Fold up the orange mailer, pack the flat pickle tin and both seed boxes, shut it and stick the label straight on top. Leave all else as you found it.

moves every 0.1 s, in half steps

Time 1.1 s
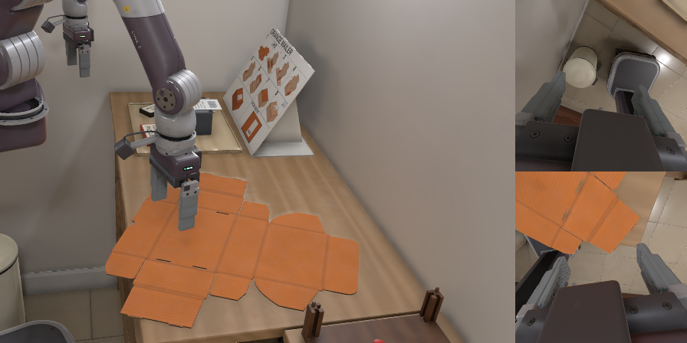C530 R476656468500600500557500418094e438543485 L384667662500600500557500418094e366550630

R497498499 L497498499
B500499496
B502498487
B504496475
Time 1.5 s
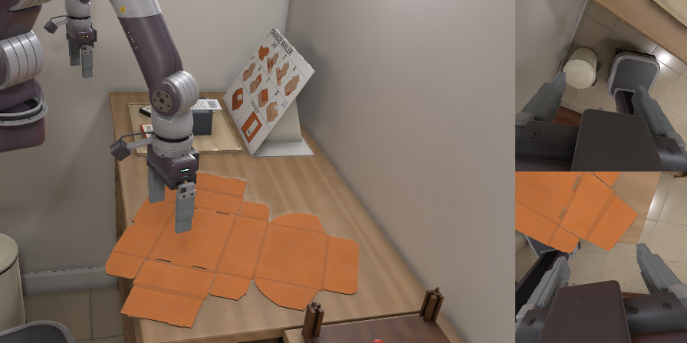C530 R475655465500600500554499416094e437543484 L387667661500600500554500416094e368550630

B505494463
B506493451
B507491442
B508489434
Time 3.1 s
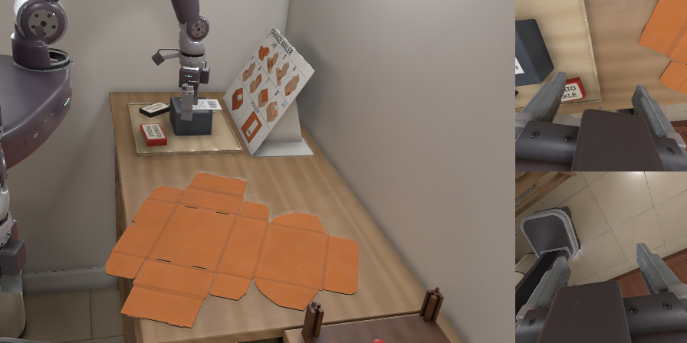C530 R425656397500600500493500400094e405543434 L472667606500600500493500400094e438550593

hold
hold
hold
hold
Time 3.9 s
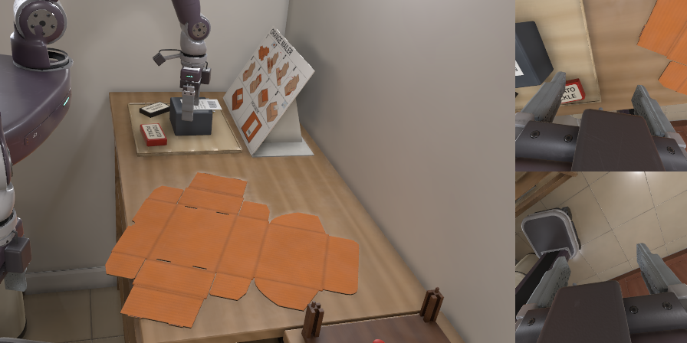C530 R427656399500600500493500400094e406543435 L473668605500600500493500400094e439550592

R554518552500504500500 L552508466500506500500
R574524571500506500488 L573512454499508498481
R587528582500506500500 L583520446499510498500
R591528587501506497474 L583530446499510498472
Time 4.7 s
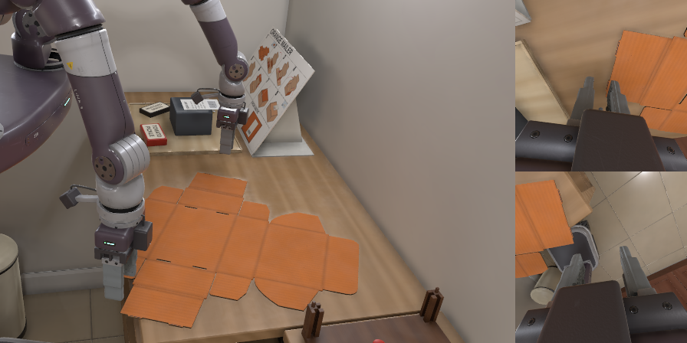C530 R463670434500600499484499401037e430551449 L499688589500600500482500402010e458571582

R569558569501506497500 L500570500
R549574550501504497484 L498544501499500498491
R526588527 L498522501
R512592510503502496490 L497506499
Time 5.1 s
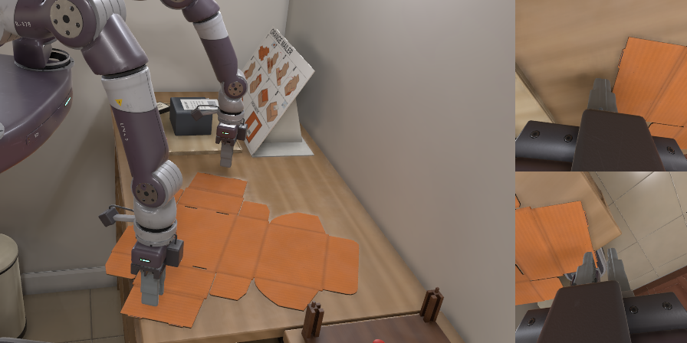C530 R472687443500600499482499402009e443564454 L499697589500600500482500402000e461581583

R501574502 L497500499
R497550499501500497491
R497524499
R500508500
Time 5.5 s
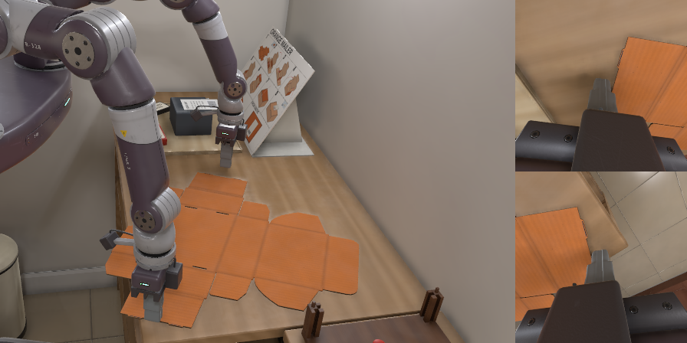C530 R472697443501600500482500402000e447574452 L499697589500600500482500402000e461581583

R498500501500500500500
hold
hold
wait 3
R496498500 L496496500
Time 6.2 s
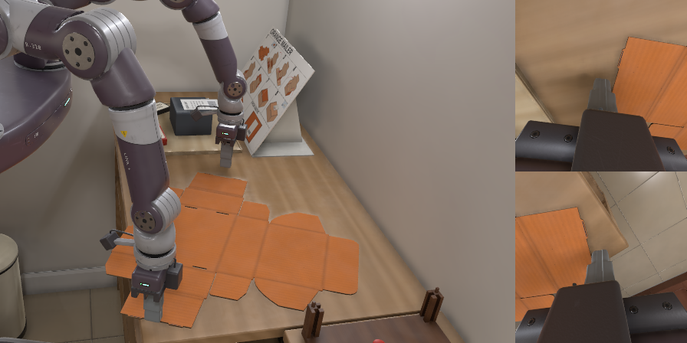C530 R472697443501600500482500402000e448574452 L499697589500600500482500402000e461581583

hold
hold
hold
R498512501 L497512499
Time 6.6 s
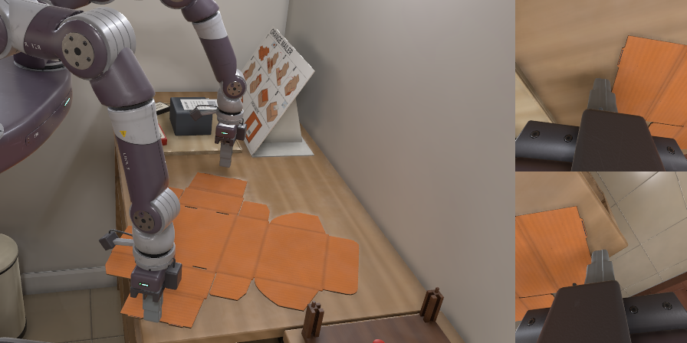C530 R472697443501600500482500402000e447574452 L499697589500600500482500402000e461580583

R499524503 L498526496
R499524503 L497526495
R499518503 L496518495
R499512503 L496512497
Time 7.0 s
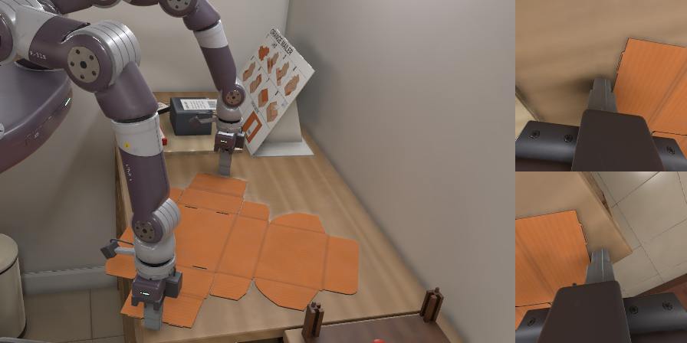C530 R472702444500600500482500402000e449579452 L498702588500600500482500402000e462585583

R497508504 L496508497
R499506503 L497508499
R499506503 L499508498
R499508503
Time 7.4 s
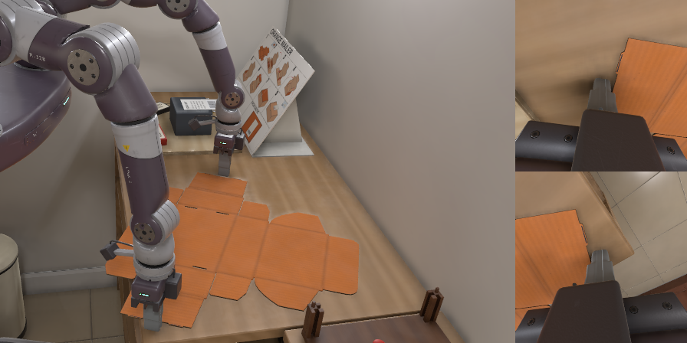C530 R472703444501600500482500402000e450580452 L498703588500600500482500402000e462586582

hold
hold
R501504511 L496504491
R500498518 L494500483
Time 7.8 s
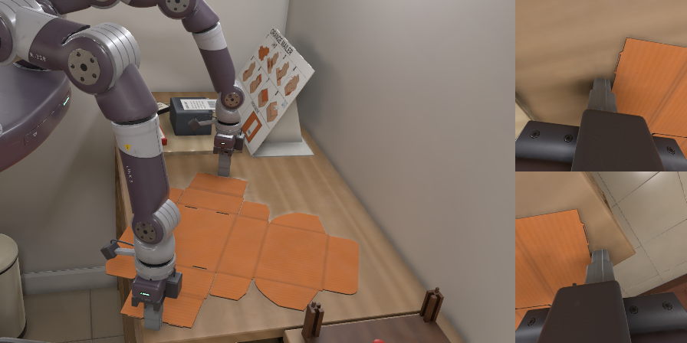C530 R472703445500600500481500402000e450580452 L498703587500600500482500402000e462586582

R502484517 L494486483
R501466511 L495466489
R497446517 L490446485
R500434527 L488434475
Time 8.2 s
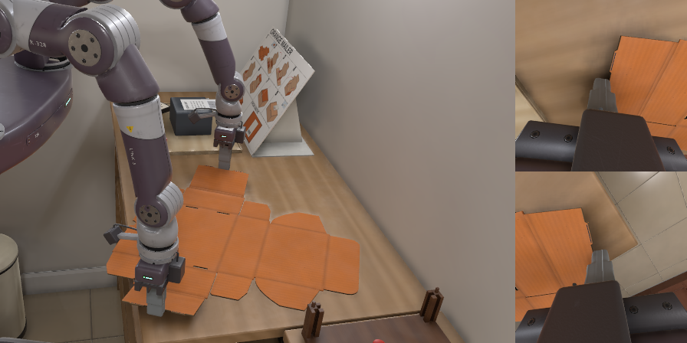C530 R473694448501600499481499402000e448574455 L498695584501600501482501402000e461579580

R505428542 L486428458
R507428556 L486430443
R511436568 L485438432
R516448570 L488448430
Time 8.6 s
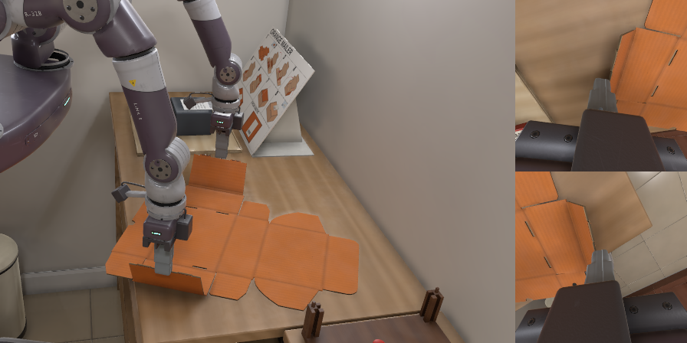C530 R475680460501600499481499402000e444561464 L495681572501600501482501402000e456567573

R533456546 L511454446
R553466517 L542464467
R577498498 L573500471
R593536490 L592538473
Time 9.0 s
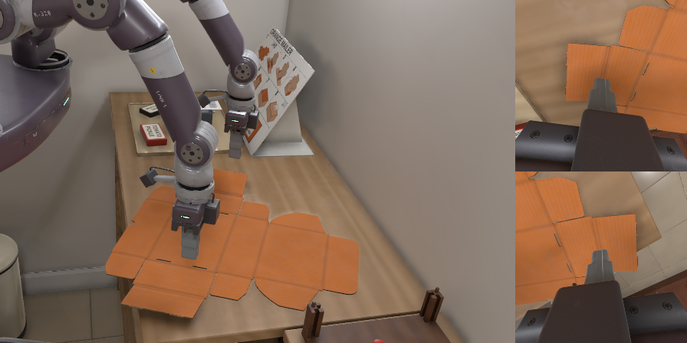C530 R489677464500600500482500402000e446561469 L507677564500600500482500402000e457567567

R583572489 L581574479
R558590492 L557590484
R533578495 L533578491
R517550498 L516550497
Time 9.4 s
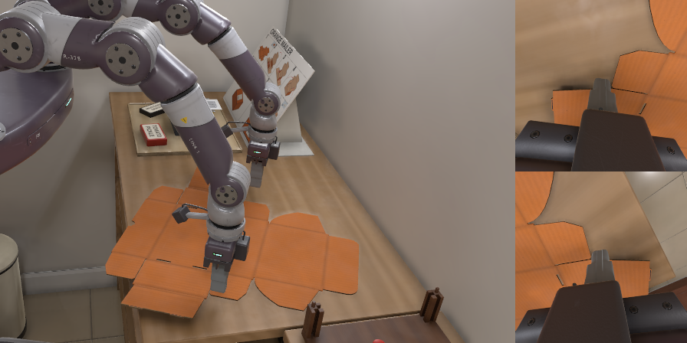C530 R501694462499600500482500402000e456581467 L519694561499600500482500402000e465589565

R504524500 L504522498
L500506500
hold
R500498500
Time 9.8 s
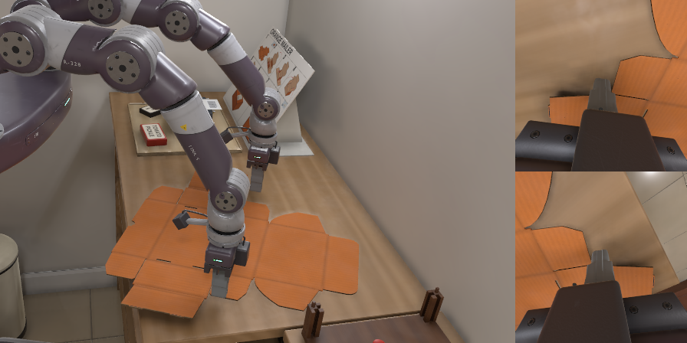C530 R501696462500600500482500402000e457584467 L519696561500600500482500402000e466593565

hold
hold
R495516504 L495514498
R495530507 L492530497
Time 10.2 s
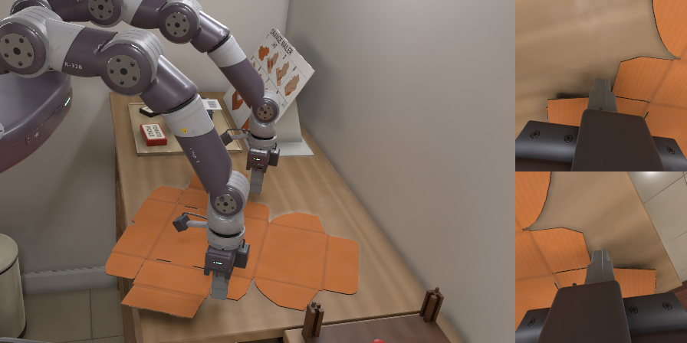C530 R501699463500600500482500402000e457585467 L519699560500600500482500402000e466594565

R496526506 L494528496
R497516504 L496516497
R499510503 L496510495
R498508505 L496508495
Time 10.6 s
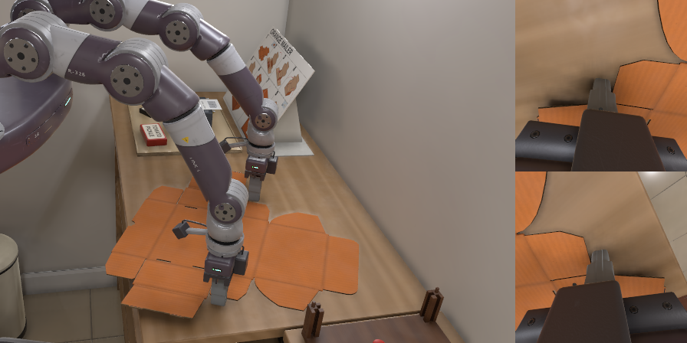C530 R501702463500600500482500402000e458589468 L518703559500600500482500402000e466598564

R499504512 L496502491
R502498517 L495500485
R502488513 L496488487
R499474507 L497474490
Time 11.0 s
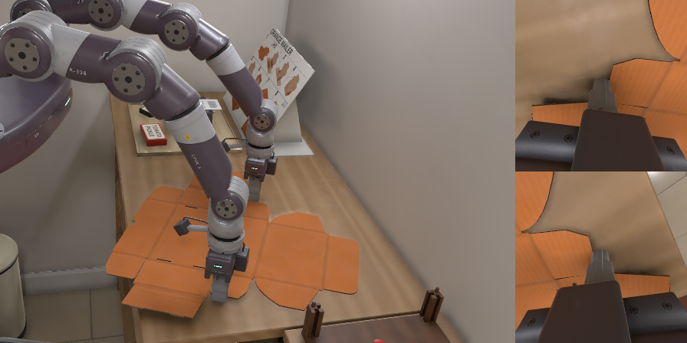C530 R502701465500600500482500402000e458589469 L518701557500600500482500402000e466597563

R500460513 L496460487
R501452520 L491454482
R502458523 L492460479
R502472519 L493474481
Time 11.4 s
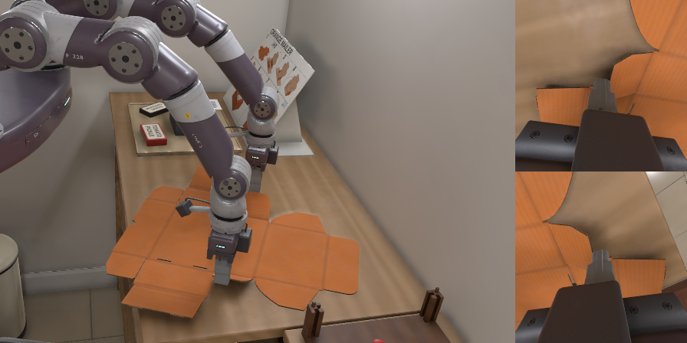C530 R502692469501600499481500402000e457582471 L517693554501600501482501402000e465590561

R497502495 L498502505
R492528470 L503528530
R493544472 L503544530
R496544487 L500544513
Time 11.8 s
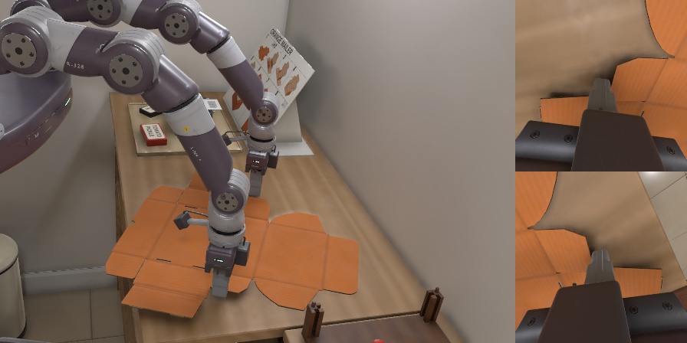C530 R501699464500600500482500402000e458586469 L518700559500600500482500402000e466594564

R497520504 L495520498
R500490513 L494490487
R501468520 L494470483
R501460524 L494458478
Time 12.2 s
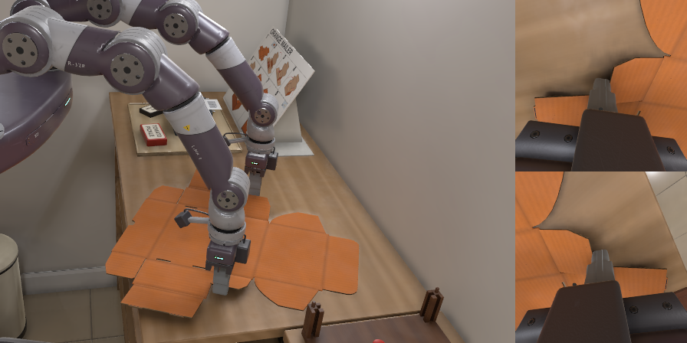C530 R502697467501600500482500402000e458586470 L518697556500600500482500402000e466594563

R503456534 L491456467
R507460546 L489460454
R511474564 L486474438
R512490576 L483490424
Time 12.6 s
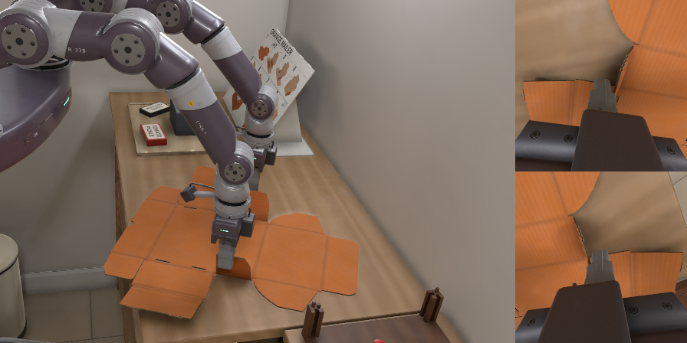C530 R503690478500600500482500402000e457580476 L515690545500600500482500402000e464587557

R516504579 L485504418
R514518575 L483518424
R509534560 L485534441
R506540544 L489540459
